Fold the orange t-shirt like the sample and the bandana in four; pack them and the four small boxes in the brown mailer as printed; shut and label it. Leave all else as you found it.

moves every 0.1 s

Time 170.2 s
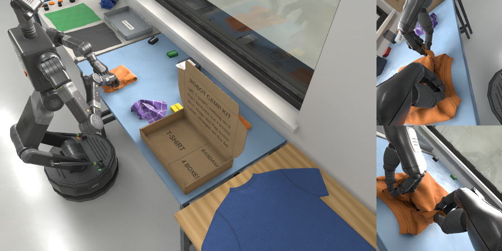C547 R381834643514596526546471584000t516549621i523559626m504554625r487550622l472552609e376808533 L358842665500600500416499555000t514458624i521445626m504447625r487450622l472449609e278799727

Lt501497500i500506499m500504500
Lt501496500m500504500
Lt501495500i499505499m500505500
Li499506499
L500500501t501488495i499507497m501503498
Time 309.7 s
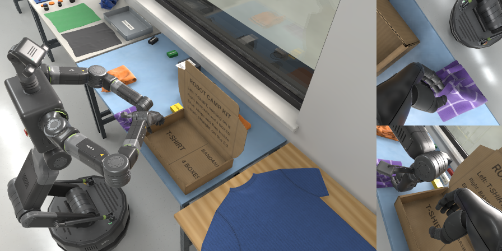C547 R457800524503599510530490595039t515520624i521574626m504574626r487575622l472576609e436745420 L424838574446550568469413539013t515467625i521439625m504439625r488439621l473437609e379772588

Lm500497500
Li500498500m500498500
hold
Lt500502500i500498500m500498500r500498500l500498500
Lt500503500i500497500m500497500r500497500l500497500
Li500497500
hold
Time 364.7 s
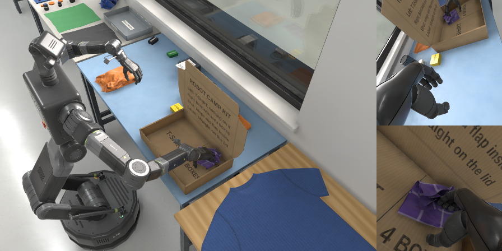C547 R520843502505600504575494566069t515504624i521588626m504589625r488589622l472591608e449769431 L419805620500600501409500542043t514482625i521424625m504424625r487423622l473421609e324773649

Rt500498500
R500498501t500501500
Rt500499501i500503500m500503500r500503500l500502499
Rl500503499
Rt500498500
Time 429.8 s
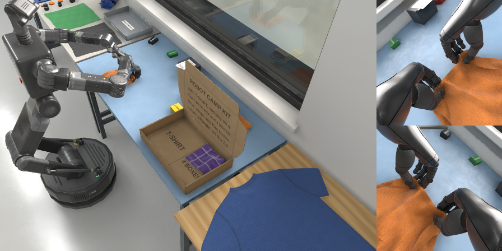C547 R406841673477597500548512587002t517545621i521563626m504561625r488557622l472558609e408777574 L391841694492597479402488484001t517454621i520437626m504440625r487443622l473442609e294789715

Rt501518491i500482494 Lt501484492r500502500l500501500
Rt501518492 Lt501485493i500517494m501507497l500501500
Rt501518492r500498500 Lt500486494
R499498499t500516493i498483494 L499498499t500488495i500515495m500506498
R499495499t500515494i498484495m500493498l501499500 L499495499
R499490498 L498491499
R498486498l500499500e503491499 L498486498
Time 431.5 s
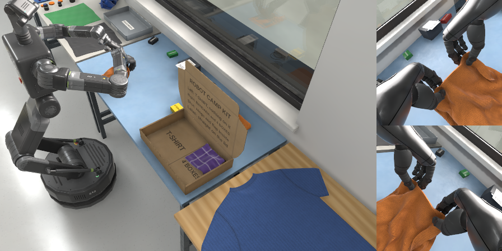C547 R401820669482598509548501588003t517541623i521561626m504559625r487553622l473555609e411769565 L386820690502598481401499483001t518455621i522438626m504440625r487445622l473443609e287784720

R496492496501500499500 L496492497500500499500
Rt499507497 L498495498
R499498499t499506498m500497499
Rt499505498i500492498 Lt499489495
Li499514496
Rt499507498 Lt500487494i499515495m501506497
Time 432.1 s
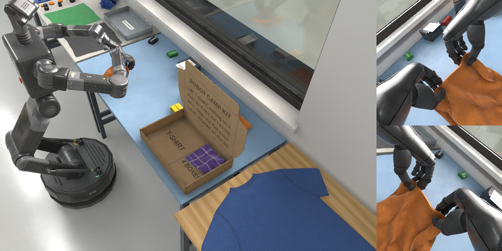C547 R400818669482598510548500588004t517540624i521560626m504559626r487553622l473555609e412769564 L385818689503598481401500483001t518455621i522438626m504440625r487445622l473444609e286784720

R498496498t500516493i499487495m500495497r500499500l500499500 L497496499t501478489i498520492m501509496
R496492496t502527487i498481492m500492496 L496492497t501477488i498520492r500501499
R494486495t502530485i498479491m500491496 L494487496m500509496
R492483494e503489497 L492483494t501477488i499521492m500510496
R491480493m501491496 L490479494r500501500
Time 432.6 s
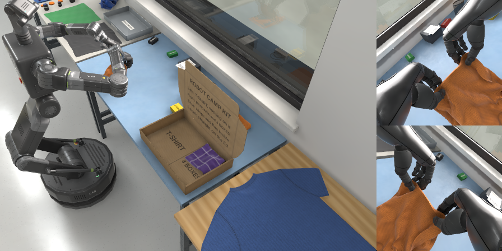C547 R397813667483598510548500588002t516542623i517560626m503558625r487553622l472554609e412766563 L383813687503598481401500483000t518454621i522438626m503441625r487446621l473444609e285782721

R491477492r500499500 L490477494l500501500
R492476493i503478491 L491476494i498522491e499488505
R492476494m501490496 L492476494t501477487e500487505
R493476495 L493475495
R495476496t501529485r500498499 L494476496
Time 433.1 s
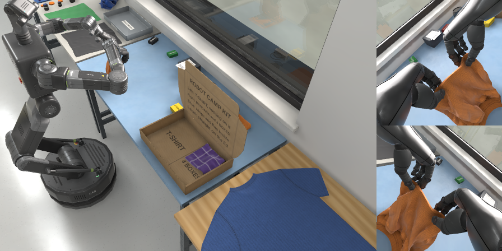C547 R393800664483598510548500588002t519542623i525560626m505559626r487553622l472554609e413760562 L378800685503598481401500483000t517454621i519437626m503441625r487446621l473445609e285777723

R497475497l500499500 L496476498
R499475498501500500500 L498475498500500499500
R499475498502500499500i495478491 L499475498500500498500
R499475498502500499500 L499475499500501498500
R499475499502500499500 L499475499501501498500
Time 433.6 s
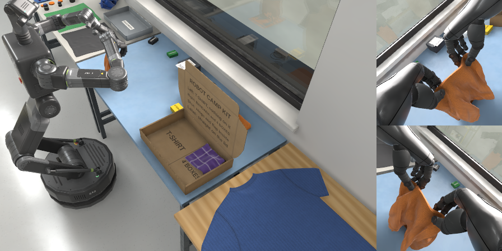C547 R393787663484598512548497587002t520542623i527559626m505559626r487552622l472553609e414755561 L378787684506598481401502484000t517454621i519437626m503441625r487446621l473445609e287772725

R500474499502500499500t500530484m500489495 L499473500501500497500
R499474498502499499500 L499474499
R499474499502499499500e501486498 L499475499500500498500
R499475499502500499500 L499475499500500498500
R500474499502500499500 L499474499500500498500
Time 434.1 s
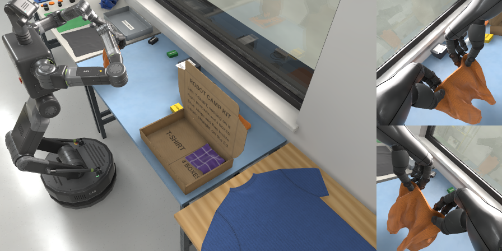C547 R393774663485598516548493587002t520542623i527559626m504559626r487552622l472553609e414748561 L378774684510598482402507483000t517454621i519437626m503441625r487446621l473445609e289766726

R499475499502500499500 L499474500501500498500
R499478499502500499500 L499478500501500498500
R499482498501500499500 L499482499500500498500
R499486498501500499500 L499486499
R499492499 L499492499
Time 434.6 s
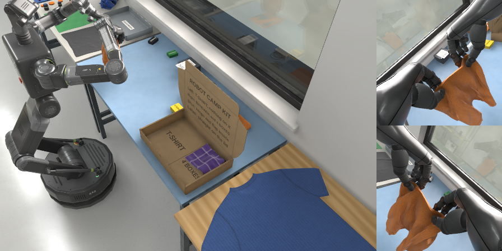C547 R393765663487597518548490587002t520542623i527559626m504559626r487552622l472553609e414743561 L378765684513598482402510483000t517454621i519437626m503441625r487446621l473445609e292762726

hold
hold
hold
hold
hold
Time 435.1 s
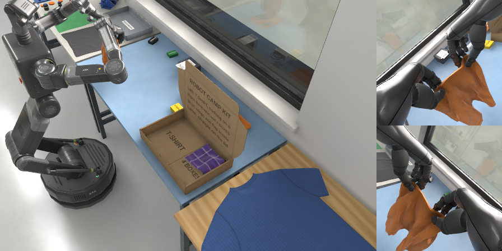C547 R393765663487597518548490587002t520542623i527559626m504559626r487552622l472553609e414743562 L378765684512598482402509483000t517454621i519437626m503441625r487446621l473445609e292761726

hold
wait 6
R495502496 L495502496
R490506493499500500500 L490506493500500501500
R486511489498500501500 L486511490500500502500
R484514488497500502500 L484515489500500503500
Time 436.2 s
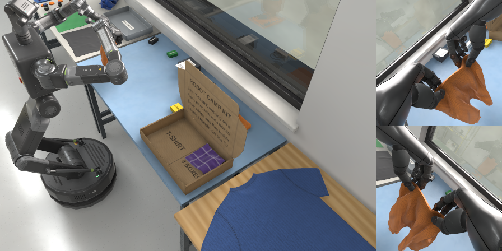C547 R390768661486598517548491587002t520542623i527559626m504559626r487552622l472553609e414744561 L375768682511598482402508484000t517454621i519437626m503441625r487446621l473445609e290763726

R484518488497500502500 L484518489500500503500e490505502
R486520490497500501500e500505497 L486520490499500504500e491506501
R490522493497500502500 L490522492499500504500e493508500
R493523495497500502500 L493523495499500503500
R497524497497500501500 L497523498500500503500
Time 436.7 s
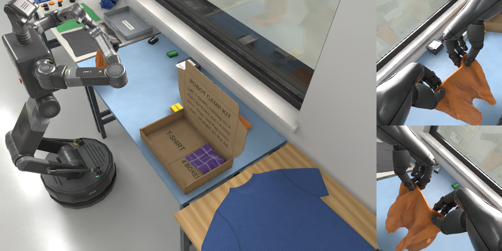C547 R383779656483598512548498588002t520542623i527559626m504559626r487552622l472553609e415749559 L368779677505598481401502484000t517454621i519437626m503441625r487446621l473445609e286767726

R501524500 L501524501
R506523504 L506524504
R510523506 L509524506
R512521508 L511521508
R514519509 L513519510
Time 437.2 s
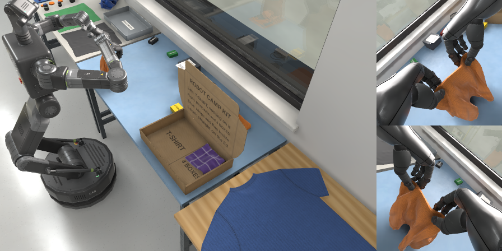C547 R387792659483598510548500588002t520542623i527559626m504559626r487552622l472553609e414756560 L372792680503598481401500484000t517454621i519437626m503441625r487446621l473445609e284773725

R515518510500500500500 L515517511
R517517512e499506505 L517516512
R518515513 L518516513
R519515513 L518516513500499500500
R518516512500500500500 L518516512
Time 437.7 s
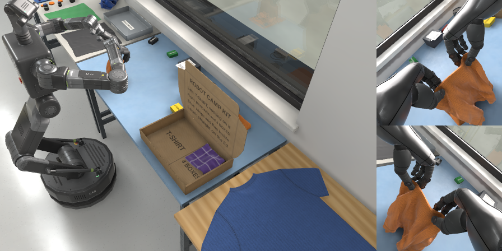C547 R396802666482598509548500588002t520542623i527559626m504559626r487552622l472553609e413760563 L381802687503598481401500483000t517454621i519437626m503441625r487446621l473445609e287777723

R517516512499500501500 L517516512500500501500
R516517512498500501500 L516517512500500503500
R516518512497500501500 L516517511499500503500
R516518511497500502500 L516517511499500503500r500501500
R516518511497500502500 L516519512500500504500
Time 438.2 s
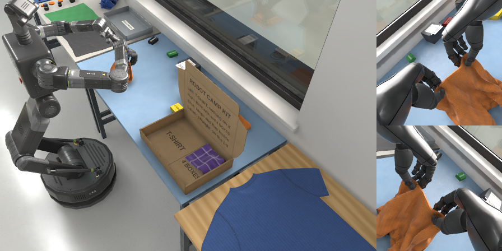C547 R405812672479598505548506588002t520542624i527559626m504559626r487552622l472553609e412764570 L390812693498598479402494484000t517454621i519437626m503441625r487447621l473445609e293780720

R516518511497500501500 L516518511500499504500
R516518511497500501500 L516518511500499503500
R515518511498500501500 L515518510500500502500
R515519510498500501500e495505517 L514519510500500502500m501510496
R514519510e494505516 L513520510
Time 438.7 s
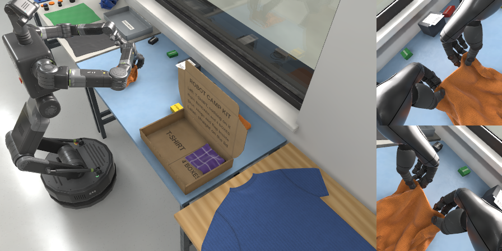C547 R414823678477597499548512587002t520542624i527559626m504559626r487552622l472553609e409768578 L399823699492597478402488484000t517454621i519437626m503441625r487447621l473445609e301782716

R514520510 L513521510
R513521509 L512521509
R513522508 L512521508l500501500
R511519508 L511520508t502476487
R510517507 L509518507
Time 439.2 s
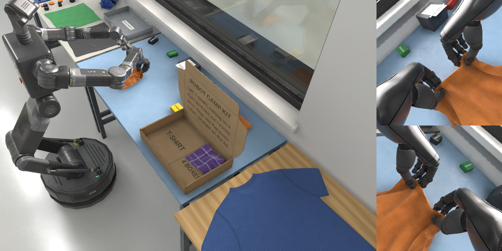C547 R421835684476597499548512587002t520542624i527559626m504559626r487552622l472553609e405773586 L406835704491597478402488484000t517454621i519438626m503441626r487447621l473445609e308784710

R508513505 L507513505i501523491
R505510503 L505509504
R502504501
hold
L499499499m501510495
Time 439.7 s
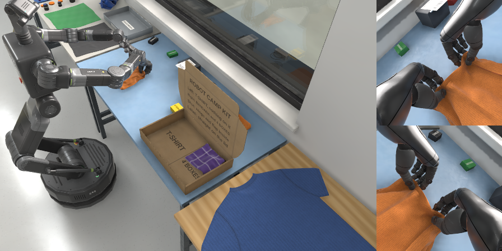C547 R423840685477597499548512587002t520542624i527558626m504559626r487552622l472553609e403775590 L408839706492597478402488483000t520455622i525438626m503442626r487447621l473446609e310785708

hold
hold
hold
R500499500500499500500t500528486i493481492m500490495r501499500 L501499499500501500500t499478489i495520492m501509496
R500499501t498515493i493488495m500494497r501502500l500503500 L502499499500502500500t497491496i496513496m500505498r500497500l499497500
R500499501500498500500t496498499i495497498m500499499r500507500l499507500 L503498499500502500500t496506501i497505498m500500499r500494500l500494500
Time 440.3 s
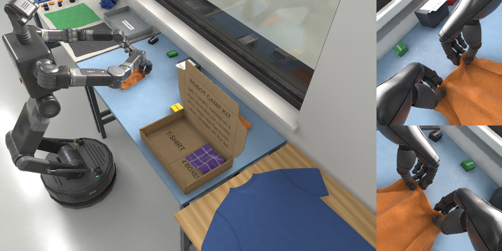C547 R424840686477597499547512588002t518542624i524559626m504558626r487552622l472553609e402775590 L409840706491597479402488485000t519455622i523438626m504442626r487447621l473445609e311785708

R500499501500498500500t497494501i497499499r500506500l501506500 L503499499500502500500t496511503i498503499m500499500r500493500l500494500
R500500501500498500500t497490501i499503499m500504500r500508500l500507500 L503499498t496514502i498499499m500496500r500493500l500493500
R500500501500498500500i499502500m500503500r500504500 L502499499500502500500t497510501i499499499m500497500r500497500l500496500
R500499501500498500500t498490500i500506500m500506500r500506500l500507500 L503499499t498509500i500495500m500495500r500495500l500494500
R500499502500498500500t499496500i500502500m500502500r500502500l500503500 L503499498500502500500t500502500i500498500m500498500r500498500l500497500
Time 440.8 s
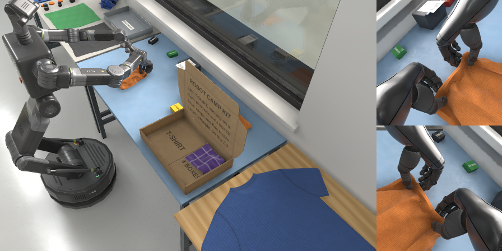C547 R424840687477597498543512589017t515530624i521562626m504562625r487562622l472564609e401775592 L411840706490597479401488488017t515471624i521438625m504438625r487438621l473436609e314784706

R500499502501498500500t500496500i500505500m500505500r500505500l500506500 L503499498t500503500i500495500m500495500r500494500l500494500
R500499501t501500500i500502500m500503500r500503500l500503500 L503499499501502500500r500497500l500497500
R500499500500498500500t501496500i500505500m500506500r500506500l500506500 L502499499501502500500t500504500i500494500m500494500r500494500l500495500
R500499501t500499500i500502500m500502500r500502500l500502500 L503499498500502500500t501502500i500498500m500498500r500498500l500498500
R500499502500498499500t500495500i500506500m500505500r500505500l500506500 L503499498500502500500t501505500i500495500m500495500r500495500l500495500
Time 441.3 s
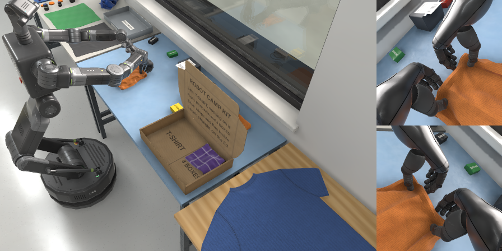C547 R425840688476597497540512591028t515525624i521568625m504569625r487569622l472571609e400776595 L413840706489597480401487492028t515475624i521431625m504431625r487431621l473429609e317784704

R500499501500498499500t500496500i500504500r500504500 L502499499500502499500
L501499499
L500499499500500500500
R499499499
hold
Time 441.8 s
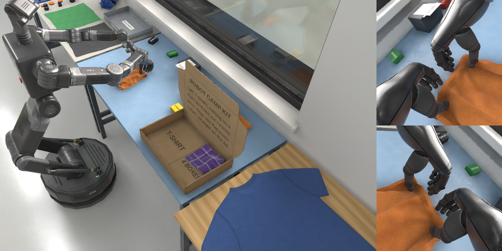C547 R425841688477597497539512591035t515522624i521572625m504572625r487573622l472575609e399776596 L414840706489597480401488493035t515478624i521428625m504428625r487427621l473426609e318783703

R499498499t500498500i500501500m500502500r500501500l500501500 L499497499t500502500i500499500m500499500r500498500l500498500
R500492498 L498492500
R502484496t500498500i500502500r500502500l500502500 L496484503t500503500i500497500m500497500r500497500l500497500
R505476492t500497500i500503500m500503500r500503500l500503500 L494477506t500503500i500497500m500497500r500497500l500497500e495490511
R506472489m500502500 L491472508e493487514
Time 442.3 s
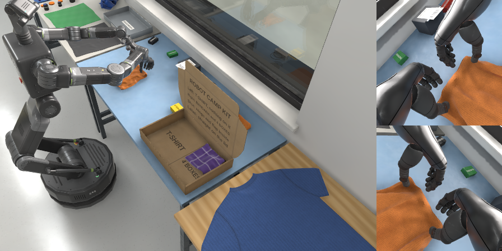C547 R427834686477597497539512591041t515519624i521575625m504575625r487576622l472578609e402773593 L412833708490597480401488493042t515482624i521425625m504424625r487424621l473422609e316781706

R507470484499498501500t500497500i500503500m500503500r500503500l500503500 L487470509500502501500t500503500i500498500m500497500r500498500l500498500
R506470480498496501500e512483486 L482471510500504503500t500503500i500498500r501498500l500498500
R503473474497496501500t500497500i500503500m500503500r500503500l500503500 L476473510500504504500i500497500m500498500r501498500l499498500
R500474468496496502500 L470475508500504504500t500502500m500498500r500497500l499498500
R497479465497496502500t500497500i500502500m500502500r500502500l500502500 L468479506499504503500t500502500i500498500l500498500
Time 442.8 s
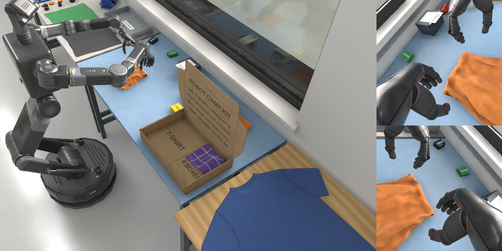C547 R428819673476597491533517593048t515515624i521579625m504579625r487579622l472582609e409766582 L400819713484597481401483499049t515485624i521421625m504421625r488420621l472419609e308776715

R496483465497496501500i500502500r500502500 L467483505499503503500t500502500i500498500m500498500l500498500
R496489471498497501500m500501500 L472488504500503503500
R497493479498498501500 L479493503
R498497488 L489497501
hold
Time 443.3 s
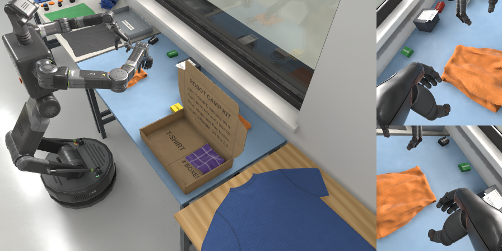C547 R427815662476596487529520594051t515514624i521580625m504580625r487581622l472582609e412764569 L389815714480596481402480503052t515486624i521420625m504420625r487420621l472417609e298775720

L499499500
hold
R499498500 L500498499
R499499505500501500500 L504500498
R500501512501502500500 L510502496500499500500
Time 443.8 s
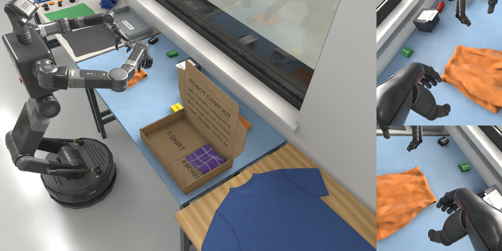C547 R427815663475596488530520593051t515514624i521580625m504580625r487581622l472582609e412764570 L390815714480596481402480502052t515486624i521420625m504420625r487420621l472417609e299775720

R500504519501502500500 L516505495500497500500
R500507523500503500500 L521507494500496500500
R499509526500504500500 L524509494500496499500
R499511527501504499500 L524511494500495499500
R499512525501504499500 L522513494500495499500
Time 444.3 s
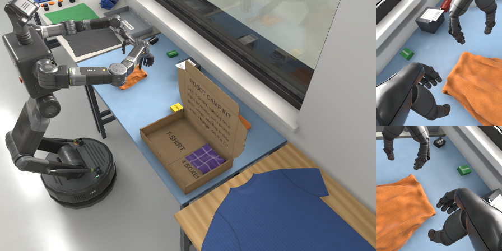C547 R427821677474596490535519592051t515514624i521580625m504580625r487581622l472582609e408766583 L403821712482596479402480495052t515486624i521420625m504420625r487420621l472417609e309775714

R500514522501504499500 L520514494501495499500
R500515519501505499500 L517515494501495499500
R499516515501505499500 L513516495501495499500
R499516511501504499500e492504517 L509516497500495499500
R499517508500504500500 L506517498500496499500
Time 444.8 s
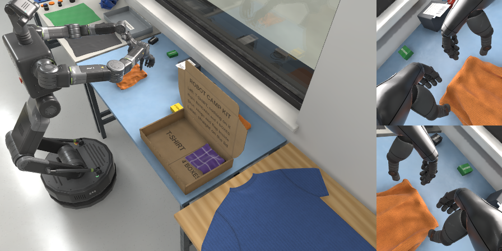C547 R428830686474596493543518589051t515514624i521580625m504580625r487581622l472582609e403769594 L410830710485596478403481486052t515486624i521420625m504420625r487420621l472417609e316778708

R499518504500504500500 L503519498500497499500
R499521501 L501520499
R500521499 L500519500501498500500
R500519499 L499518499
R499515499 L499515498
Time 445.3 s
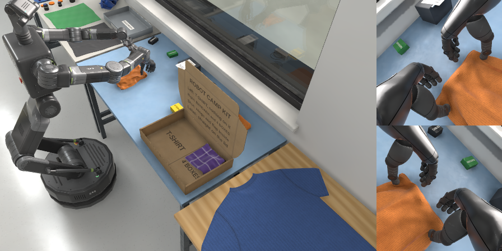C547 R428841687474596493545519587051t515514624i521580625m504580625r487581622l472582609e399774598 L411841710486596478403482483052t515486624i521420625m504420625r487420621l472417609e318782705

R498511499 L499511499
hold
R499501499 L499501499
Rt501500500
hold
R499501498m500501500
Rt500502500i500499500m501500500r500496500l500496500 Lt500498500i500501500r500504500l500504500
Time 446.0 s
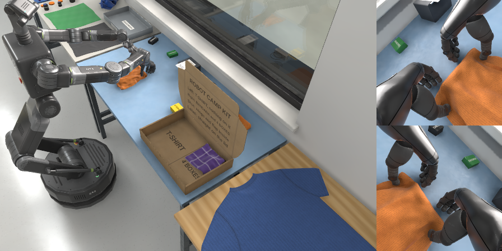C547 R428843687474596494545518587051t515513624i521580625m504579625r487580622l472582609e398775599 L411843710486597478403482483052t515487624i521420625m504420625r487420621l472417609e318783704

R498500497t500507500i500496500m500498500r500494500l500494500 L498500499t500492500i500504500m500502500r500506500l500506500
R498500496t501515498i500492499m500496499 L496499498t501485498i500508499m500504499r500505500
R498500496t502526495i500487498m500493499r500496500l500497500 Lt502475495i500513499m500507499r500503500l500503500
R498499496t502523494i500487498m500492499r500496500l501496500 L496498499t502477494i500513498m500508499r500503500l500504500
R497498496t501515496m500492499r500494500l501494500 Lt501485496m500508499r500505500l500505500
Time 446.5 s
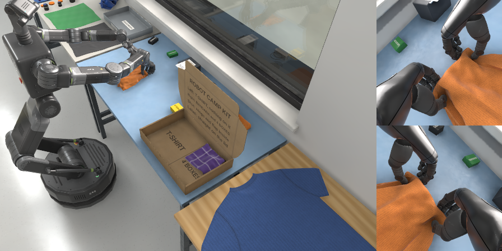C547 R427843686474596493545518587018t517537621i521567624m504572624r487573621l472575609e399775598 L410843709486596478403482483019t517463620i521433624m504427624r487426621l473424609e317784704

R498498496t499499501i500498500m500495500r500493500l500493500 L497498499t500494499i500506499m500507500r500507500l500507500
R498498497t498491504i500501501m500498501r500494500l500494500 L497498498t499501501i500503500r500507500l500506500e498497503
R498498497t499492503m500499501r500495500l500495500 L496498499t499503502r500506500l500505500
R498498497m500499501 L497498499t499505503i500500501r500505500l500505500
R498499496t500502500i500497500m500497500r500497500l500497500 L496499499t499502501i500501500m500502500
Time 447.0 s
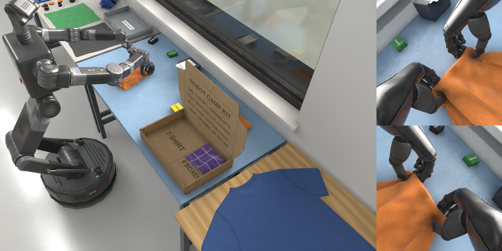C547 R426843685474596493545518587019t516533623i521566625m504567625r487564621l473566610e400775595 L409842709486597478403482483011t516462621i521437624m504434624r487436622l473433609e315783706

R498499496t500504500 Li500501500r500502500l500503500
R498498497501500500500t501509498i500494499m500496499r500498500l500498500 L497498499t500494499i500505500m500504500r500502500l500502500
R498497497501500499500t501513496i500491498m500495499r500498500l500498500 L496498498500501499500t501492498i500506499
R498497496501500499500t501517493i499489497m500493498r500498500l500498500 L496498498500500498500t502485494i500510497m500506498r500502500l500502500
R498498496502500499500i499490497r500497500l500497500 L496497499500500498500t502484493i499511496m501507498r500503500l500503500
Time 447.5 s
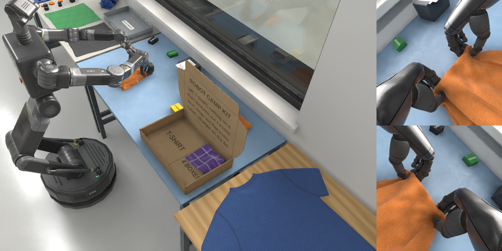C547 R426842684475597494545517587005t516541621i521561624m504562624r487561622l472563610e401776592 L408842709487597478403483483004t516458621i521440624m504438624r487439622l473437609e313784707

R498498497t502517492i499488496m500494498 L496497499t502481491i499513495m501507498
R498498496501500499500t502519492i500487496m500494499r500498500l500498500 L496498499500500499500t502481491i499514495
R498498496501500499500t502519491i500486495m500494498 L496498499500500498500t503480490i500515495m500507498r500502500l500502500
R498498496502500500500t502521491i500485495m500493498r500498500l500498500 L496498499501500498500
R498498496t502522489i499483494m501492497r500498500l500498500 L496498499501500498500t503479489i499516494m500508497r500502500l500502500
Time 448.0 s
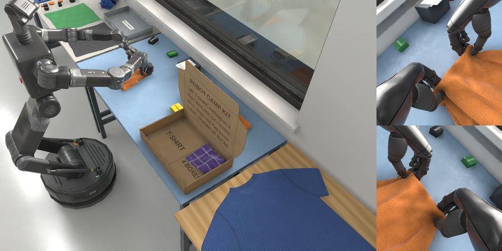C547 R425842682476597497546514588004t516542621i521561625m504560624r487558622l472560610e403776588 L406841709490597478402486483001t517456621i522440625m504440624r487443622l473441609e309785709

R498498496501500499500t503523489r500498500 L497498499i498517494m500508497r500502500
R498498497501500499500i499482494m501491497r500498500l500498500 L497498500500500499500l500501500
Ri499482493m500491497 Lt502478489m500508497l500501500
Rt502524488i498481493r500498500l500498500 Li499517493m501509497r500501500l500502500
Rm500490497 Lt503477489
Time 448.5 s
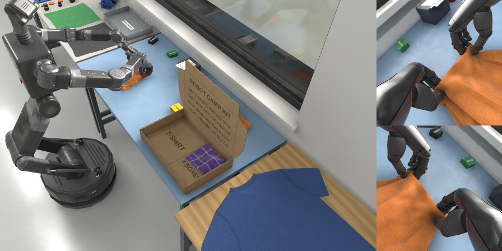C547 R425841682477597499546512588003t517542622i521561625m504559625r487555622l472557610e404776586 L405841709492597479402488483001t516456621i520440625m504440625r487445622l473443609e307786710

Li500518493r500501500
R500499498t503525487i500480492m500490496r500499500l500499500 Lt503477488m500509496r500501500
Rt503526487r500499500 Lt503476488i500519493m500510496r500501500l500501500
Lr500501500
Rr500499500 Lr500501500
Rl501499500 Li498520492r500501500l500501500
R499496498 L499496499m501511495r500501500
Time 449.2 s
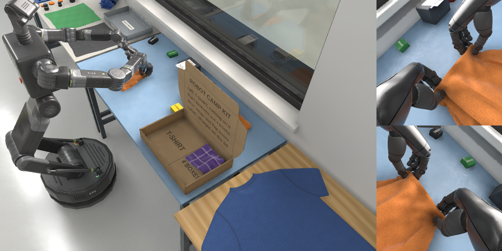C547 R425841682477597499546512588003t517542622i521561625m504558625r487553622l472555610e404776586 L405841709492597479402488483001t517456622i523440626m504441625r487447622l473445609e307785710

R499492498 L498491499t502475487
R498485498501500499500e505491496 L497485498
R497480497501501499500m501490496e507488492 L496480497500499499500
R495476495502501499500 L494476496500499497500
R492474493503501499500 L491474495501499496500
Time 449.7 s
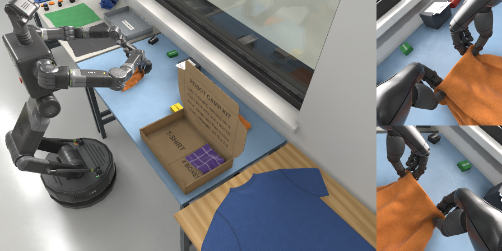C547 R423834681478597501547510588003t517542622i521561625m504558626r487553622l473554610e407772582 L404833708494598479402490482001t517456622i523440626m505441625r487447622l473445609e304784713

R491473492504502498500i499480492r500499500 L489473494501498496500
R490473490504502498500 L488474493501498496500
R489473490504502498500 L487474492501498496500
R489473490504502498500 L487474492500498496500
R489474490503502498500t502527486i496480492 L487474493500499496500
